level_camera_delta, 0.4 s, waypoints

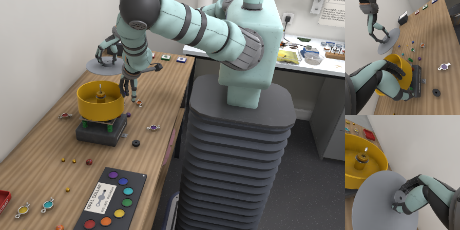R -222 589 1208, 0 100 0, -96 0 -29, 29, tips 13 18 104, 18 59 105, 3 59 105. L -108 608 985, 7 99 -11, 56 -13 -82, 40, tips 12 -13 105, 17 -66 105, 3 -65 105. Base. Camera 822, 4 57 82, 100 -7 0

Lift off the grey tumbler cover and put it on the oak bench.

R500522559500507500485t502521494i499487496m500493498 L474470513501556500501t500500500m500500500 B500500500
